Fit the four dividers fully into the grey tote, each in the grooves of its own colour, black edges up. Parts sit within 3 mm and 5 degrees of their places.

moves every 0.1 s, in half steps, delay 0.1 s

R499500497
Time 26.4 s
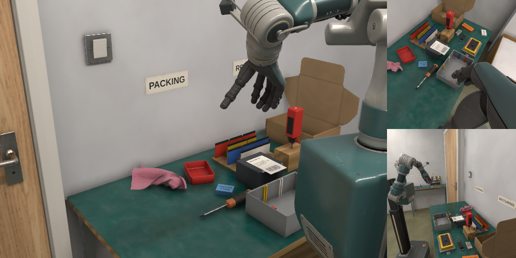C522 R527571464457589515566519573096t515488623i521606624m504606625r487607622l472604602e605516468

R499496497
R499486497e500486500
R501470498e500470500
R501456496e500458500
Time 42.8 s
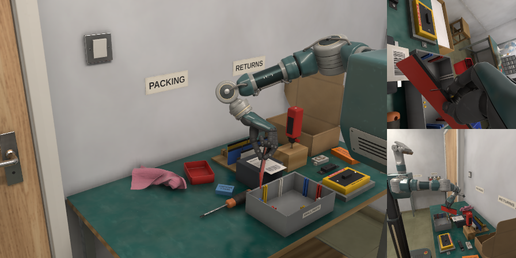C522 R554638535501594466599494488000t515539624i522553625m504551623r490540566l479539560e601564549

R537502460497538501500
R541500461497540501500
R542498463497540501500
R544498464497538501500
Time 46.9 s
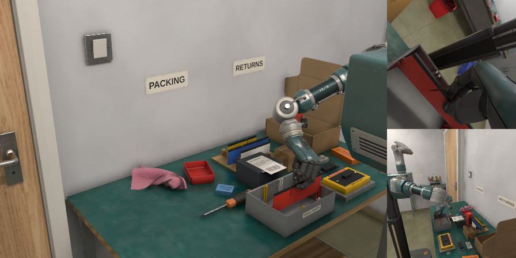C522 R578653518476594478571501430000t515539624i522553625m504551623r490540566l479539559e640572558

hold
hold
R499508497
R499518497503500499500
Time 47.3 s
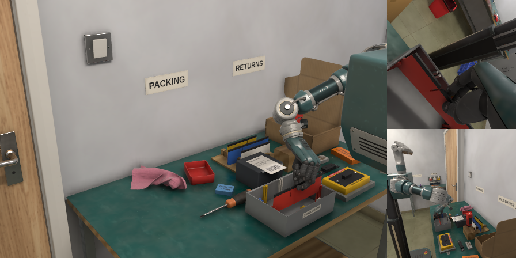C522 R578653518476594478571502429000t515539624i522553625m504551623r490540566l479539559e640572558

R501528498
R501534498502498501500
R501536498
R499532496
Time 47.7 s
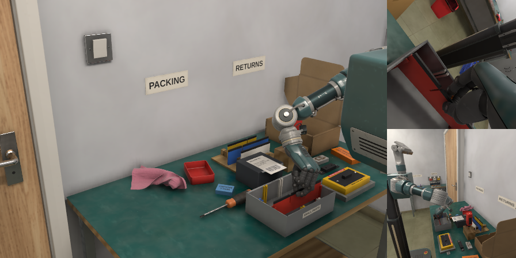C522 R578660518476595478572502430000t515539624i522553625m504551623r490540566l479539559e638575557

R499522497
R501512498
R501504498
hold
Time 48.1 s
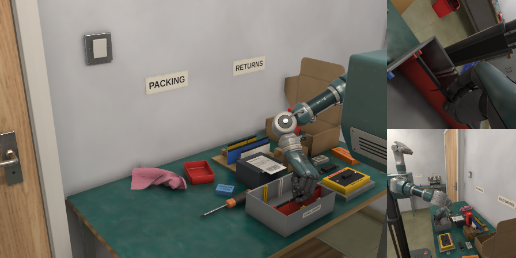C522 R578664518476595478571502430000t515539624i522553625m504551623r490540566l479539559e637578556

hold
Rt497492499i500506500m500508501
Rt498490499m500507501
Rt498490499i499506501m500506500
Rt499494500i500506500m500507501
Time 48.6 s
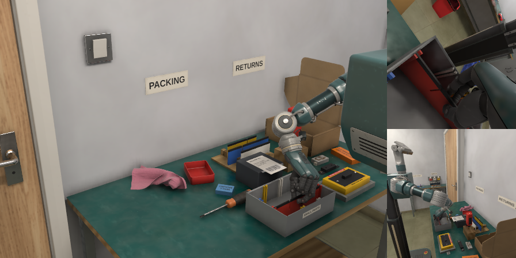C522 R578664518476595479571502430010t513532623i522558625m504557624r490540566l479539559e637578556

Rt500501501i500503500m500504501
Rt500504501i500501500m500503502
R499500497
hold
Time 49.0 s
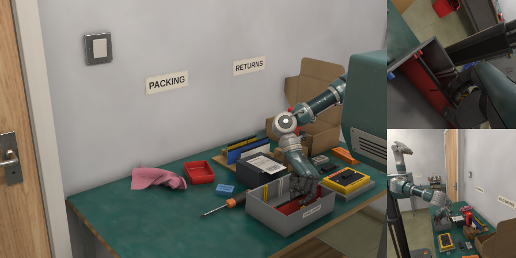C522 R578664518476595479571502430015t513532624i522562625m504561625r490540566l479539559e637578556

hold
hold
hold
R499484497
R499464497
